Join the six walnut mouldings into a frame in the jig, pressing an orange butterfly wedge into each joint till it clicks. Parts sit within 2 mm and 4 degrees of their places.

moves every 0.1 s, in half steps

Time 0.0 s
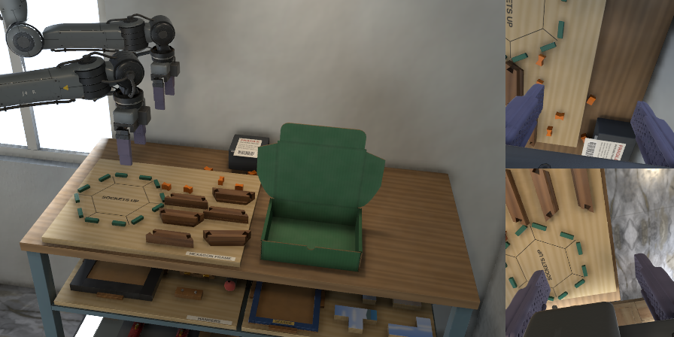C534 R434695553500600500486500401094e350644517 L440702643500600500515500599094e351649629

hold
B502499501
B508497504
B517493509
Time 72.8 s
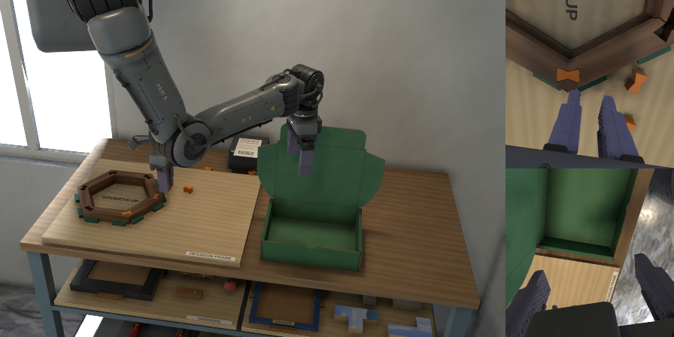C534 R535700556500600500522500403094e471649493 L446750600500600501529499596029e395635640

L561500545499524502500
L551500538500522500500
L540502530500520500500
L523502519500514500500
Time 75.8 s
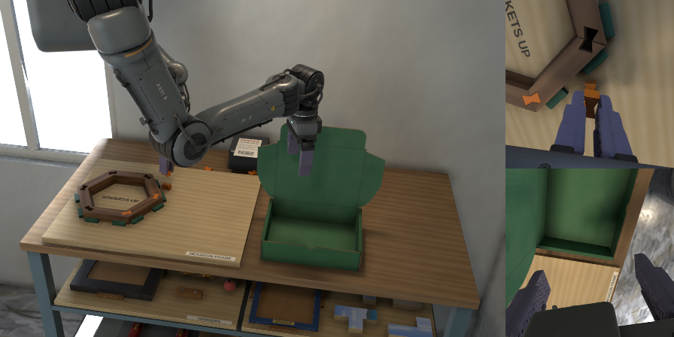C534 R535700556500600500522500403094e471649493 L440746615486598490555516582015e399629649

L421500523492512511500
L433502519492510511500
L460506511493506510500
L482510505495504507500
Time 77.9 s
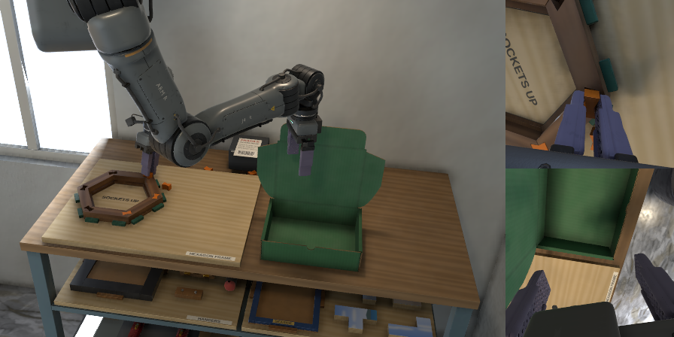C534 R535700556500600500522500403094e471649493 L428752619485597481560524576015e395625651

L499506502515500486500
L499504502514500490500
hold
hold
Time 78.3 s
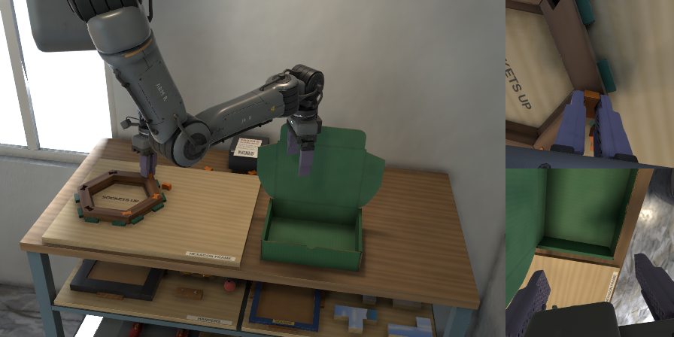C534 R535700556500600500522500403094e471649493 L427753619491599489562514577015e392623650

L499502502506500495500
L500504500512500489500
L500506500515500489500
L498506499512500489510
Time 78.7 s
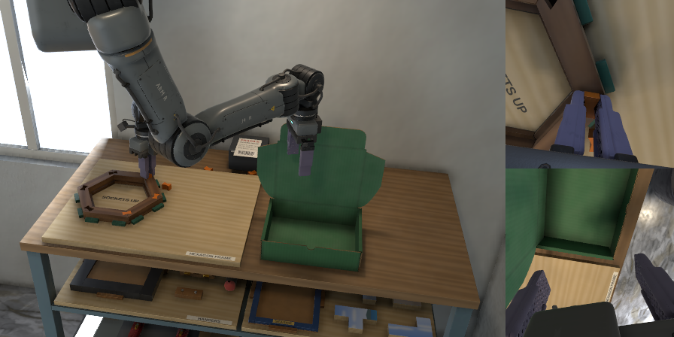C534 R535700556500600500522500403094e471649493 L427753619497600497562504578015e390623650

L500502500507500493508
L500500500
hold
hold
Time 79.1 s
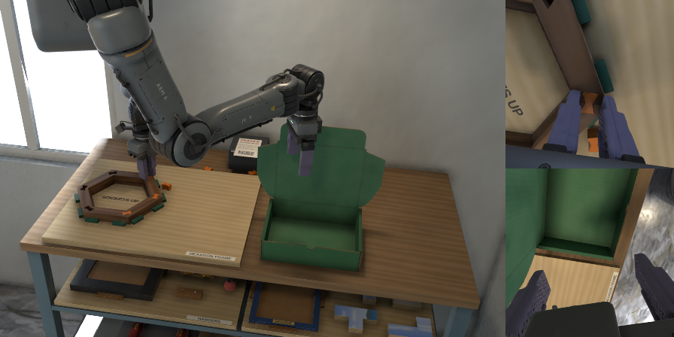C534 R535700556500600500522500403094e471649493 L427754619500600500562500578023e389623649

hold
L498498499
L500488500
L500480500
L500486500
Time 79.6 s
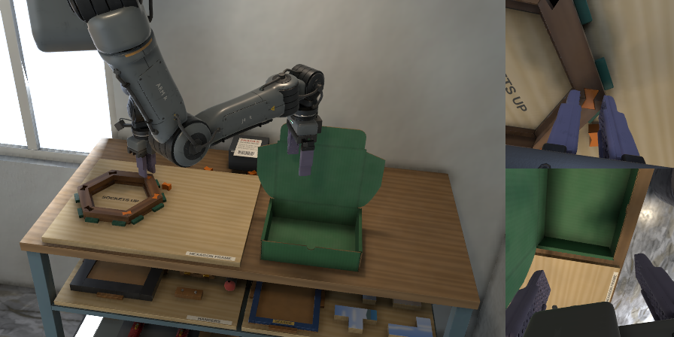C534 R535700556500600500522500403094e471649493 L427751619500600500562500578023e388621650

L500496500
hold
L500500500500500500477
hold
hold
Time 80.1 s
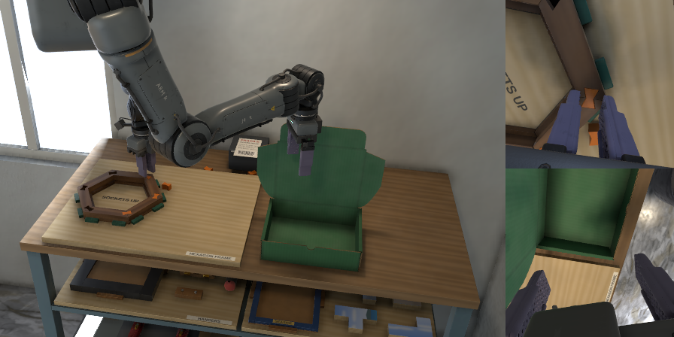C534 R535700556500600500522500403094e471649493 L427751619500600500562500578023e388621651

hold
hold
hold
L501502498
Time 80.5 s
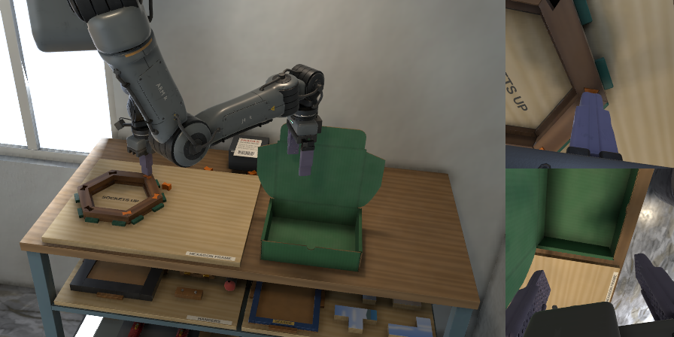C534 R535700556500600500522500403094e471649493 L427751619500600500562500578000e388621651

L500510500
L500518500
L502520501
L503518499
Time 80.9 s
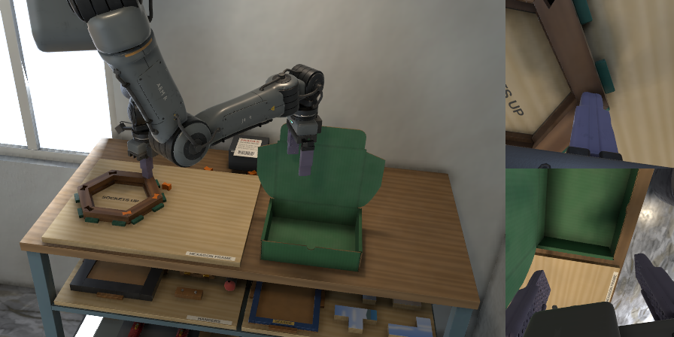C534 R535700556500600500522500403094e471649493 L427754619500600500562500578000e389623649

L500518500
L500524500
L500526500
L500528500
hold
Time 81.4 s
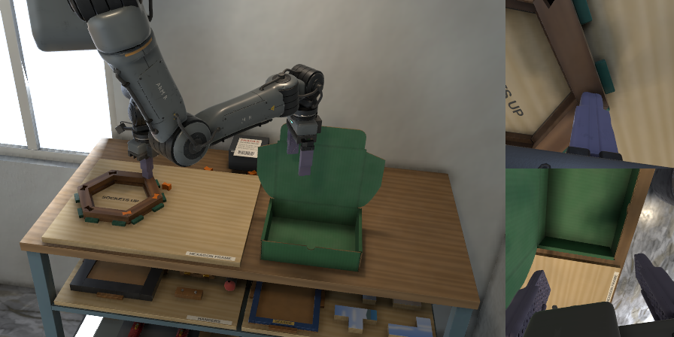C534 R535701556500600500522500403094e471649493 L427754619500600500562500578000e389624648

hold
L500516500
L504502498500496500522
L524486490500488500500
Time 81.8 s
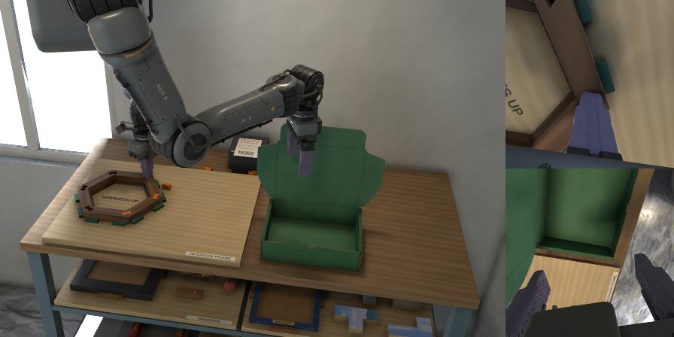C534 R535701556500600500522500402094e471649493 L428754618499600500561500580000e389624649

L548474480499480497500e510504500
L563480476501472498500
L565494472500470500500
L545500478499480502500
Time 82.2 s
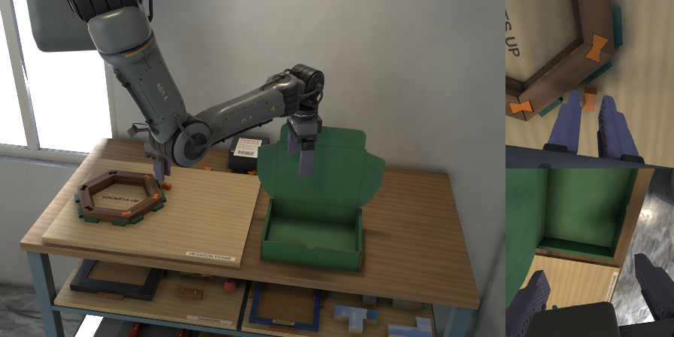C534 R535700556500600500522500403094e471649493 L441750612500600500544500590022e391628646

L520502492500490500500
hold
hold
hold
L500500500
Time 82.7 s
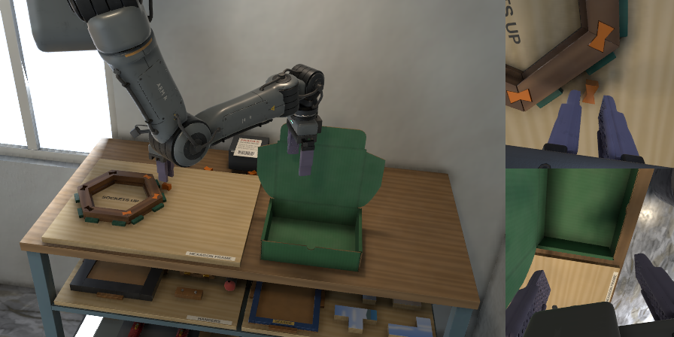C534 R535700556500600500522500403094e471649493 L442751612500600500541500591022e392630644

hold
L500506500
L500514500500502500500
L500526500
L502532501
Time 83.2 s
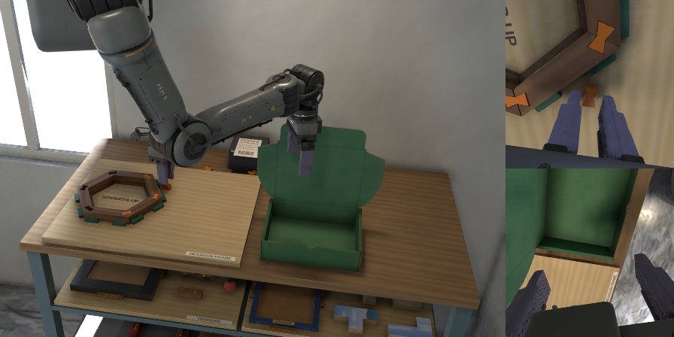C534 R535700556500600500522500403094e471649493 L442754613500600500542500591022e393631643

L500526500
L500514500500500500478
L499506502
hold
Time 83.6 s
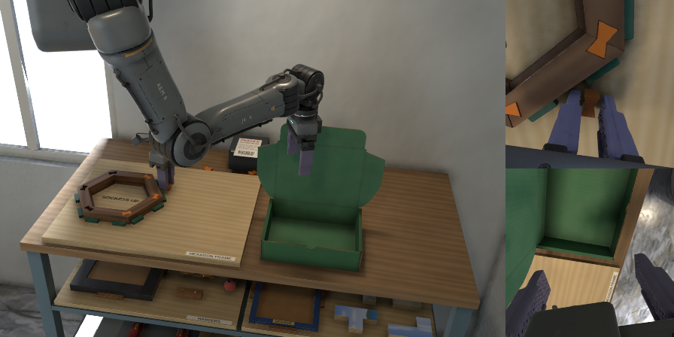C534 R535700556500600500522500403094e471649493 L442758613500600500542500591022e394633641

L500502500
hold
hold
hold
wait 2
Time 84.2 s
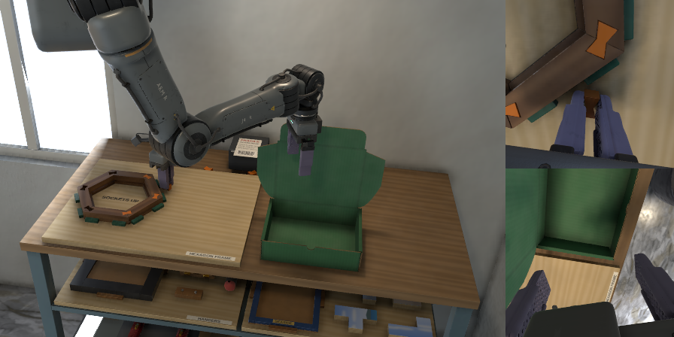C534 R535700556500600500522500403094e471649493 L442758613500600500542500591015e394633641

L500490500
L498478499503500499500
L494458498507502500500
L484444491510502500500
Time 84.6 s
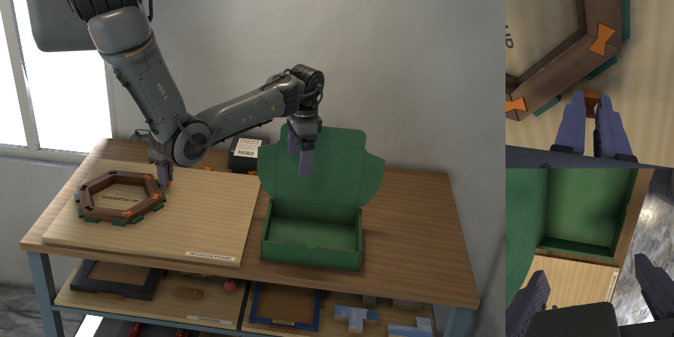C534 R535700556500600500522500403094e471649493 L442753612500600503543498590015e392631643

L464456475508506498500
L442478455508508498500
L430492444509510497500
L425496443509510497500
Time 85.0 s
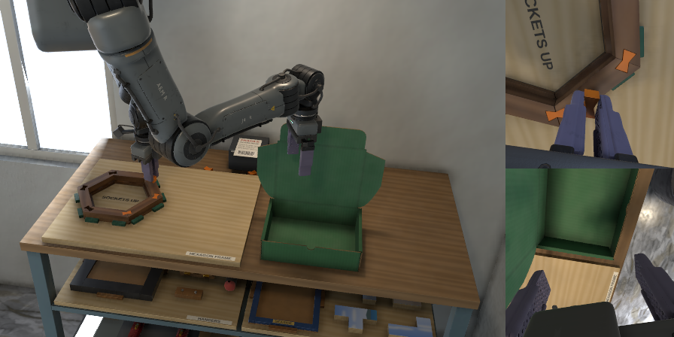C534 R535700556500600500522500403094e471649493 L431746604502600510548491587015e387626645

L424498445508510498500
L425500443508508498500
L426502441509508497500
L426500441509510497500e497532462
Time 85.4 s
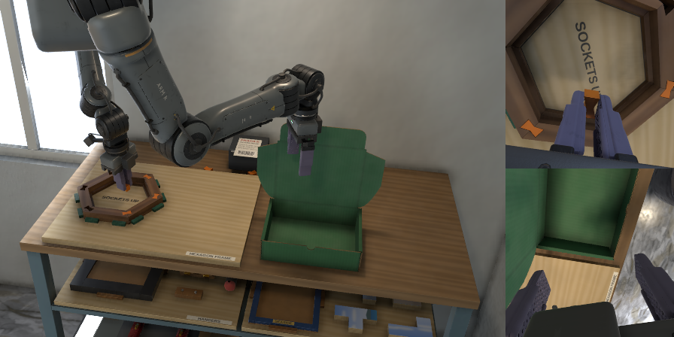C534 R535700556500600500522500403094e471649493 L416746593504599515553486584015e384630640

L427500444511510498500e496536453
L427500447509508497500e488534443
L433500449509508497500e486530439
L447500461509508497500
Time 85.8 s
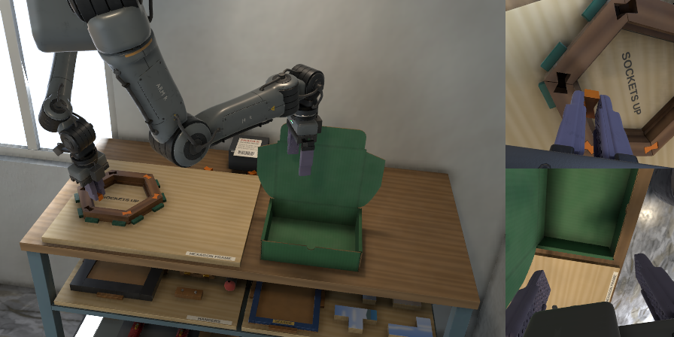C534 R535700556500600500522500403094e471649493 L398746579507597522559478578015e382637628

L470506477507504497500
L485512490506502499500
L497510498
L501508498
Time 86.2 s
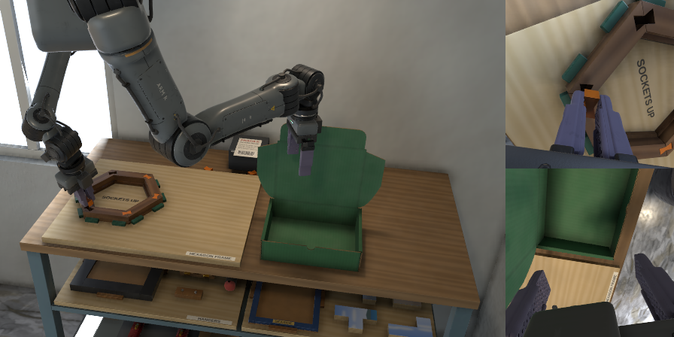C534 R535700556500600500522500403094e471649493 L393748575509596526561474575015e381639622

hold
hold
hold
L499506502
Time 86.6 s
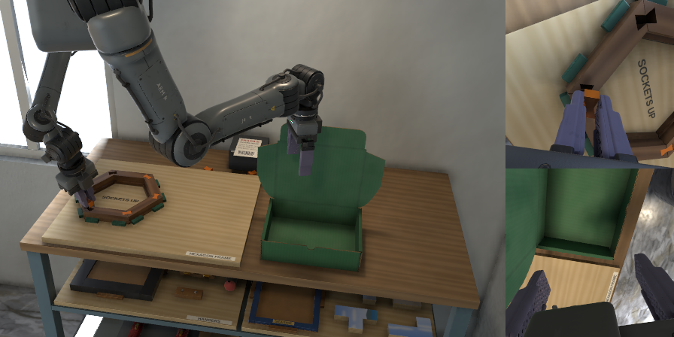C534 R535700556500600500522500403094e471649493 L393748575509596526561474575015e381640621

L496514502
L497514501
L501508498
L504504498
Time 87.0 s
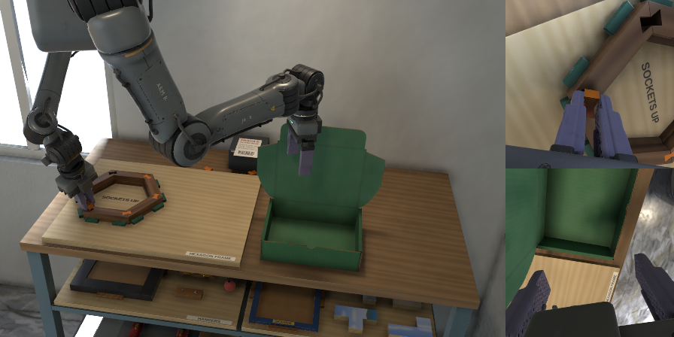C534 R535700556500600500522500403094e471649493 L393751576509596526561474575015e381640621

L504502498498500499500
L503504499496500495500
L500504500494500491500
L495502497491502492500
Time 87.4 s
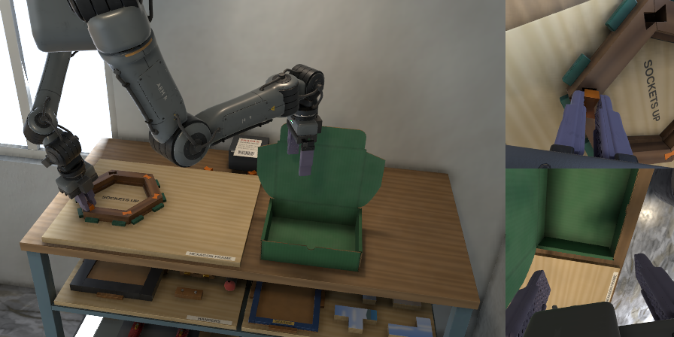C534 R535700556500600500522500403094e471649493 L394751575513596523560474576015e381640621

L493502495490502498500
L497504501485500504500
L499506502482500512500
L497504501488500511500
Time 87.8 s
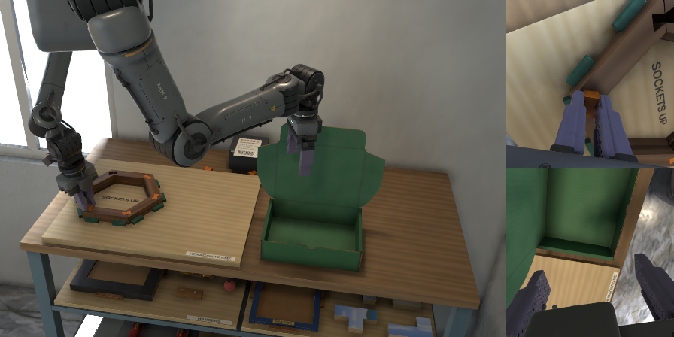C534 R535700556500600500522500403094e471649493 L393752575512598515561481577015e381636628

L498500499
hold
hold
L500502500492500504500
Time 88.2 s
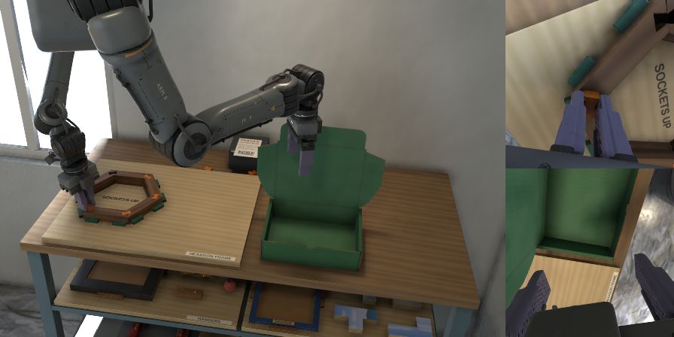C534 R535700556500600500522500403094e471649493 L393752575509599511561486578015e381636629

L503504499486500510500
L503506499485500511500
L502506501488500511510
L502502501493500507508
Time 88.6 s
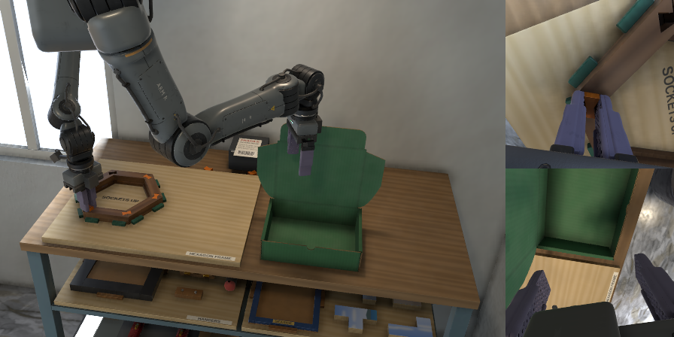C534 R535700556500600500522500403094e471649493 L393753576502600502562497579015e383633634

hold
hold
hold
hold
hold
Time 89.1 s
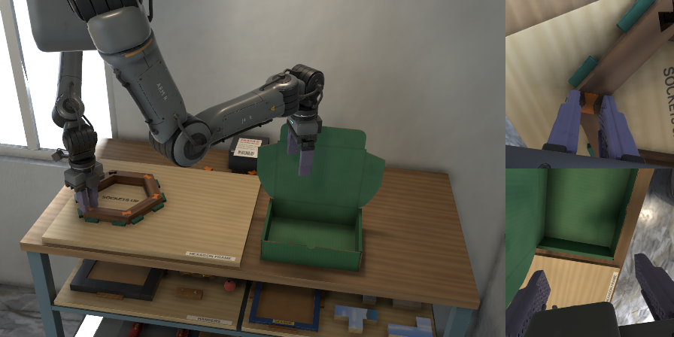C534 R535700556500600500522500403094e471649493 L393753576500600500562500579023e383633635

L500490500
L500482500500500500477
L497486501
hold
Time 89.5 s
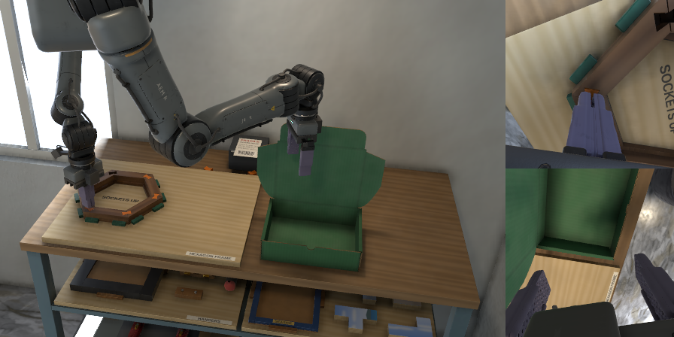C534 R535700556500600500522500403094e471649493 L393751576500600500562500579000e382631636

L500500500
hold
L502510501
L500518500
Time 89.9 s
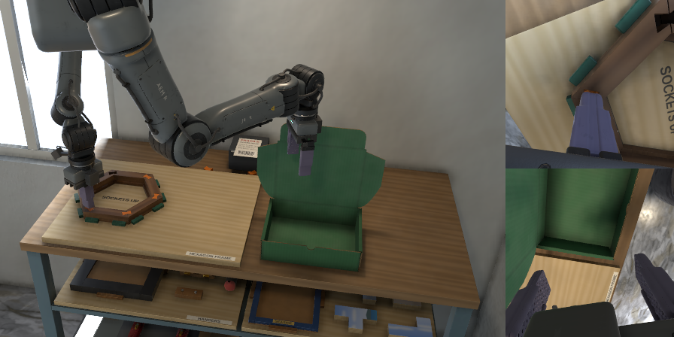C534 R535700556500600500522500403094e471649493 L393752576500600500562500579000e383632636

L501522498
L501520498
L500518500
L500524500
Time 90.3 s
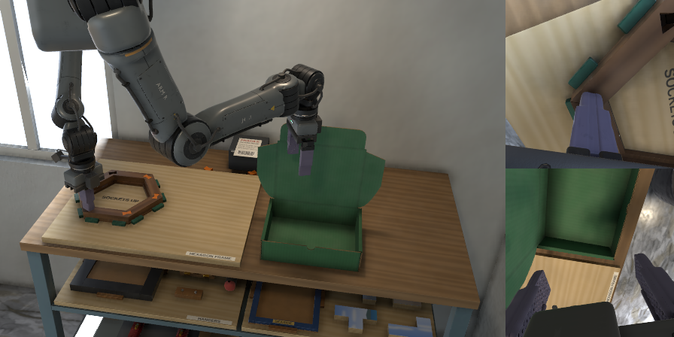C534 R535700556500600500522500403094e471649493 L393754576500600500562500579000e383633634

L500526500
L500528500
hold
hold
L500516500
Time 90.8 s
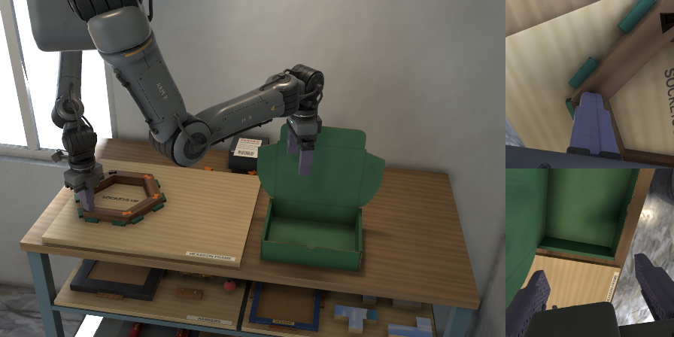C534 R535701556500600500522500403094e471649493 L393754576500600500562500579000e383633634

L503502502500502500535
L514484512500510500500e514492522
L529470525500520500500
L548476546500528500500
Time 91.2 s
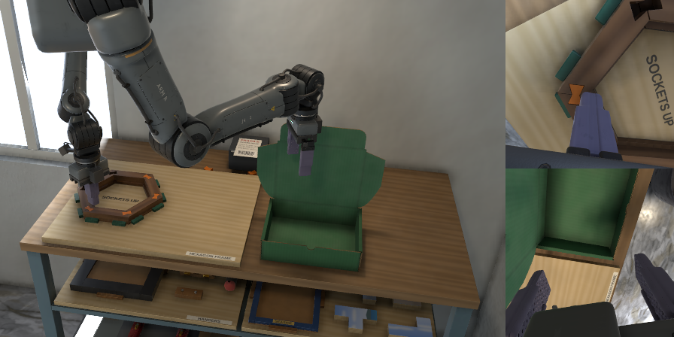C534 R535700556500600500522500403094e471649493 L396751578500600500568500574000e385631639

L567490561500534500500
L579498569500538500500
L580500570500540500500
L579500572500538500500
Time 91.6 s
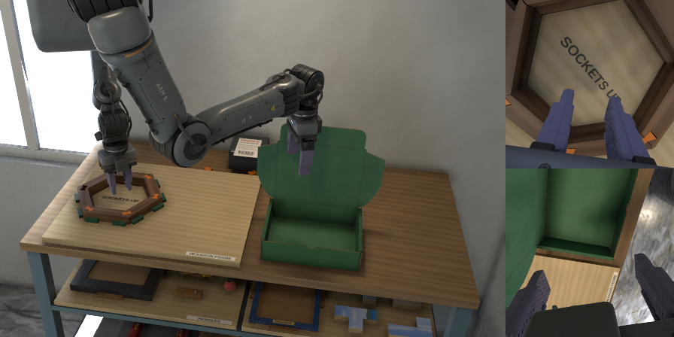C534 R535700556500600500522500403094e471649493 L415750595500600500587500549035e394626649

L579500572500538500500
L579500572500538500500
L579502572500538500500
L579502572500538500500
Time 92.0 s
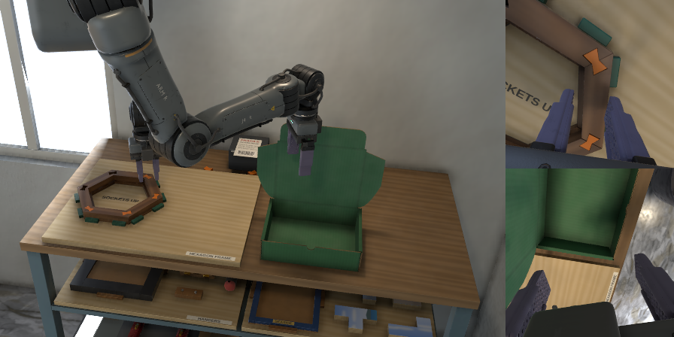C534 R535700556500600500522500403094e471649493 L430750609500600500597500525035e402622655

L582500571500538500500
L579500572500538500500
L579500572500536500500
L579500572500536500500
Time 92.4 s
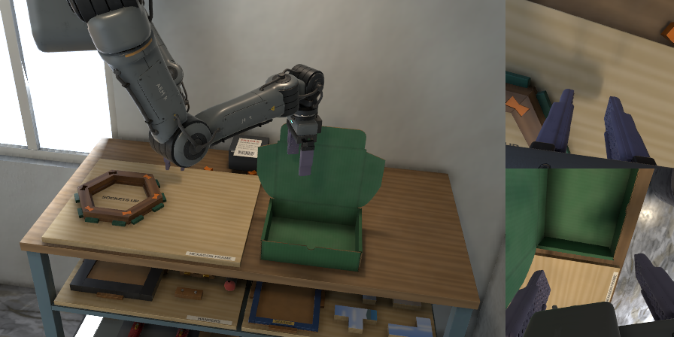C534 R535700556500600500522500403094e471649493 L448750625500600500600500496035e411620658

L580500570500538500500
L579502569502538501500e553500500
L577504568502538501500
L568516560500536500500
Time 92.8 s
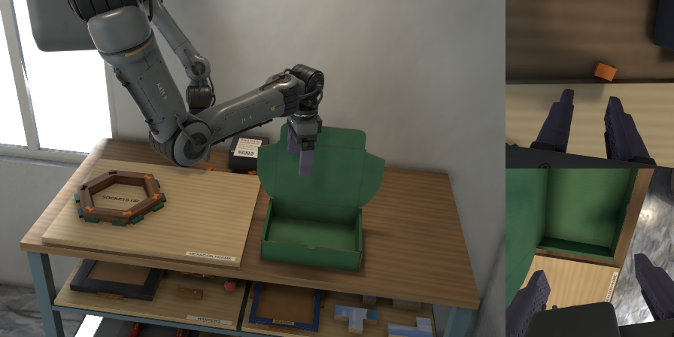C534 R536700556500600500522500403094e471649493 L468750643500600500593500464035e422621658

L552530548500532500500
L531530526500520500500
L513520509500510500500
L502510504
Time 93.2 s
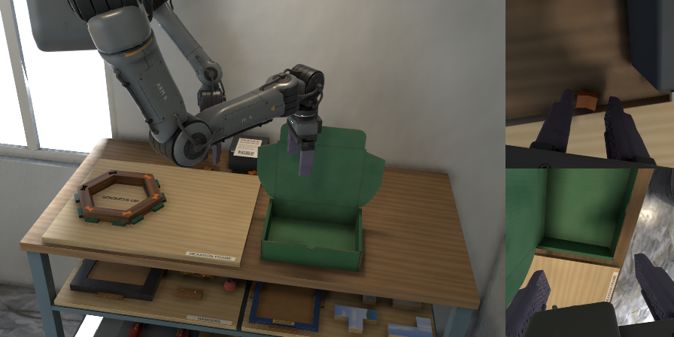C534 R535700556500600500522500403094e471649493 L473756648500600499587500451035e430625654

hold
hold
hold
L498510499
L497520501
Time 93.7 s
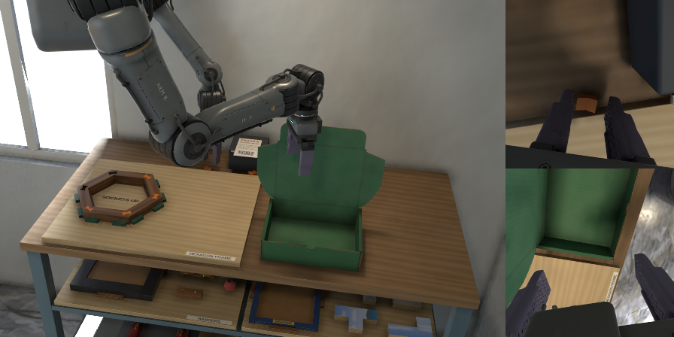C534 R535700556500600500522500403094e471649493 L473757648500600500587500451035e430625653

L497526498
L497528501
L500526500
L500518500501498498465
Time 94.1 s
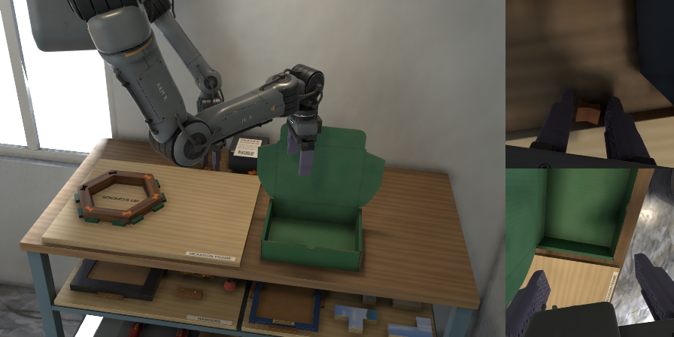C534 R535700556500600500522500403094e471649493 L473763648500600500587500451035e433629649

L500510500
hold
L500502500
hold
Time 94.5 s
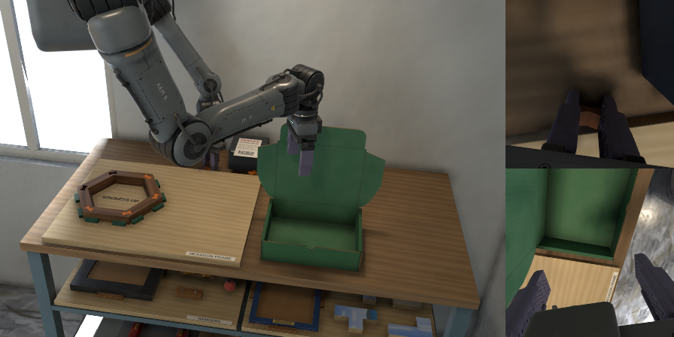C534 R535700556500600500522500403094e471649493 L473764648500600500588500452023e433630649

hold
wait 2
L500492500
L500478500
L500456500507498497500
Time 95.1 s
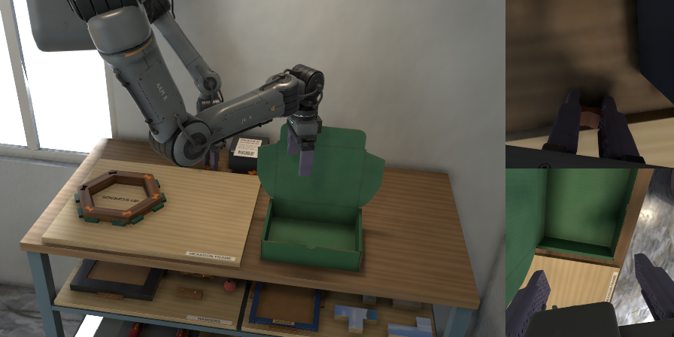C534 R535700556500600500522500403094e471649493 L473762648501600500588500452023e432629650

L499442497513494495500
L496454488521490490500
L496472481526486487500
L493488475529484486500
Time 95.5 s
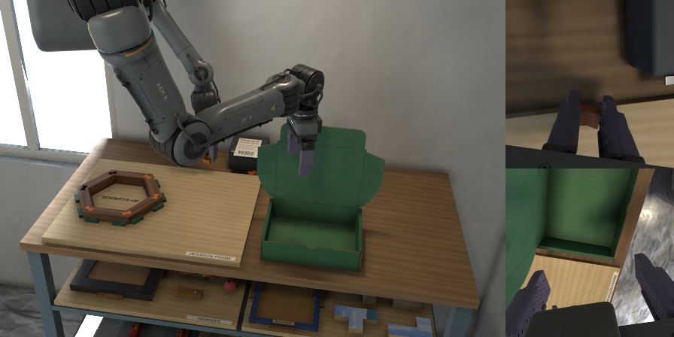C534 R535700556500600500522500403094e471649493 L473752646506599513590501457023e424623656

L492494477532484486500
L491498474531484487500
L491498474532484488500
L490496476534484490500
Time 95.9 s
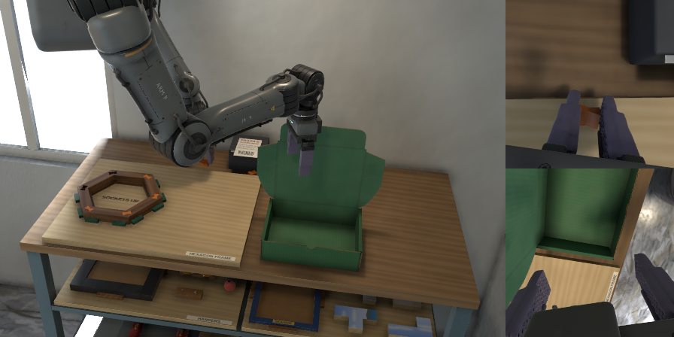C534 R535700556500600500522500403094e471649493 L470751640513591540595500470023e423628652

L488496475533484491500
L490496476532484493500
L490494476532484493500
L488494475533484494500
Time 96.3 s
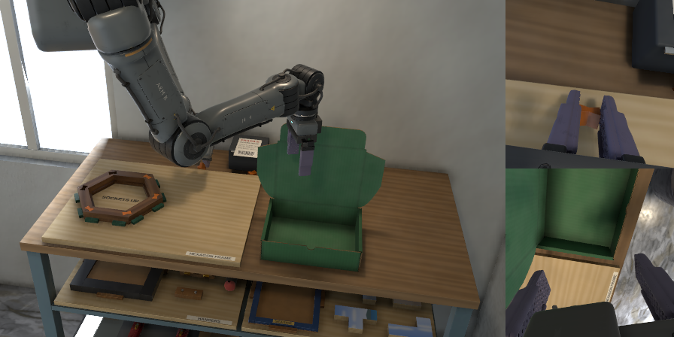C534 R535700556500600500522500403094e471649493 L468750635512579560598500480023e427636644

L487494474535484495500
L489496473534484497500
L488498475533484498500
L486512478533484498500
